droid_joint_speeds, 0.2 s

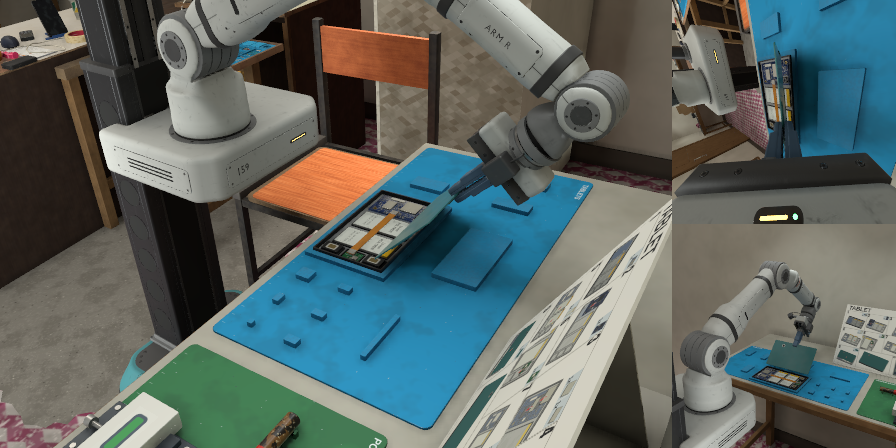R joints 1 57 66 -2 102 -93, 588 -15 113, -71 -3 -70, 70 3 -71, 2. Torso joints 470. Base. Camera 944 -749 568, -53 66 -53, 80 60 -6

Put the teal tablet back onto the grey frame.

[0.01, -0.07, 0.48, -0.01, -0.01, -0.01, 1.00, 0.000, 0.000, 0.000, 0.00]
